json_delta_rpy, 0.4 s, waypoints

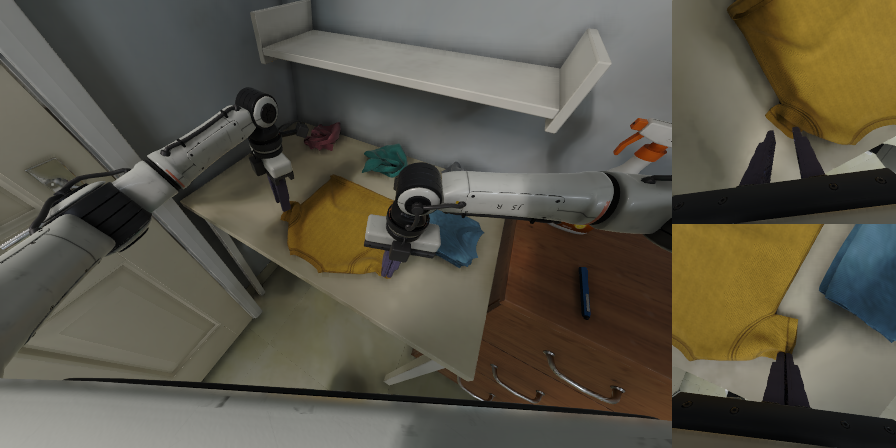R 396 -104 824, 0 0 -100, -16 -99 0, 2. L 580 178 851, 0 0 -100, -79 -62 0, 30. Base. Head 3 52. Camera 146 4 1308, 62 3 -78, 5 -100 0

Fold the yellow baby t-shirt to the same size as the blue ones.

{"right": {"position": {"x": 0.1, "y": 0.1, "z": -0.2}, "grip": 0.03}, "left": {"position": {"x": 1.6, "y": 1.1, "z": -1.1}, "rotation": {"roll": 0.0, "pitch": 0.1, "yaw": -16.1}}, "base": {"forward": -0.2, "left": 0.0, "turn_left": 0.0}, "head": {"pan": 0.1, "tilt": -0.1}}
